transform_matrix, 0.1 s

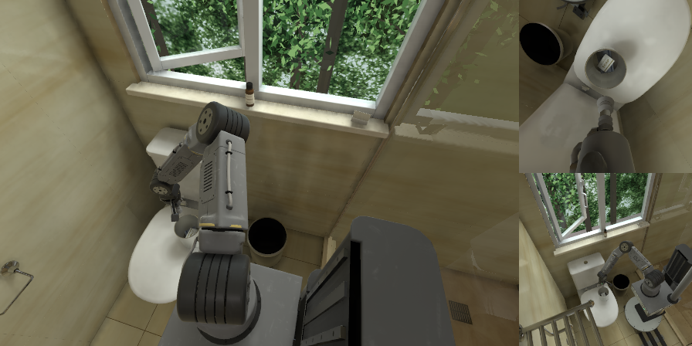R 386 -280 265, 0 0 -100, 65 76 0, 40. Camera -40 79 1080, 16 -60 -78, -97 -26 0
matrix: -0.760 0.650 0.002 0.386 0.650 0.760 0.000 -0.280 -0.002 0.001 -1.000 0.265; gripper: 0.040

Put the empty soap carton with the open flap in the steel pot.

matrix: -0.760 0.649 0.002 0.386 0.649 0.760 -0.001 -0.280 -0.002 0.001 -1.000 0.284
